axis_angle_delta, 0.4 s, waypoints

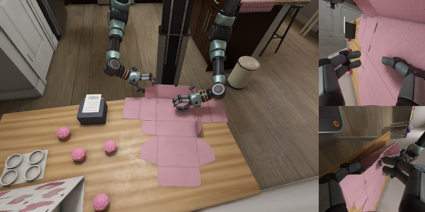R 310 -143 852, 1 83 -55, 0 55 83, 44, tips 0 -31 130, 12 30 131, -12 30 131. L 421 -14 828, 8 -88 -47, -22 44 -87, 43, tips 0 29 129, 12 -30 131, -12 -30 131. Base. Camera 913 -143 1506, -59 6 -81, 1 100 6

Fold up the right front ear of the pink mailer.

right position: 4.0 3.0 2.0; rotation: 1.00 0.07 0.00 3.4; gripper: 4.4; thumb: 0.0 -0.1 0.1; index: 0.0 0.0 0.0; middle: 0.0 0.0 0.0
left position: -0.3 0.0 -0.8; rotation: -0.80 -0.41 -0.45 1.2; gripper: 5.8; thumb: 0.0 1.5 0.3; index: 0.0 0.0 0.0; middle: 0.0 0.0 0.0
base: 0.0 0.0 0.0
